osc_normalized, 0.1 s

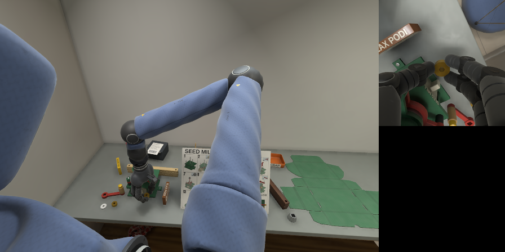R 521 70 88, 1 0 -100, -89 46 -1, 14, tips 0 -22 176, 15 14 178, -15 14 178. Base. Camera 10 -239 798, 84 16 -51, 19 -98 -1

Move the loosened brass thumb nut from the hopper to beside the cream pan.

[-0.017, 0.001, -0.084, 0.006, 0.001, -0.053, 1.00, 0.000, 0.000, 0.000, 0.000, 0.000, 0.000, 0.000, 0.000, 0.000, 0.000, 0.000, 0.000]
